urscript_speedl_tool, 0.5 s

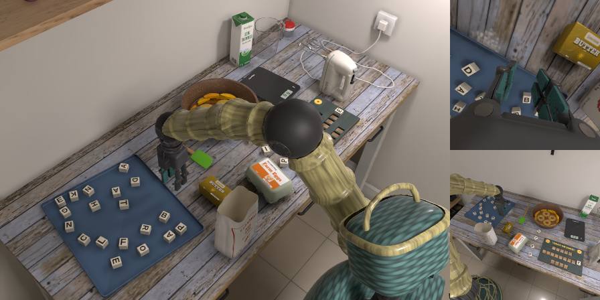R -116 1128 905, 0 100 0, 82 0 -58, 40. Base. Camera 1217, 3 74 68, 100 -4 0

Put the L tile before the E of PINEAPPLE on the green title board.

speedl(in_tool([-0.239, -0.052, 0.002, -0.01, 0.01, -0.05]), a=5)
rq_move(164)
set_base([0.000, 0.000, 0.000])
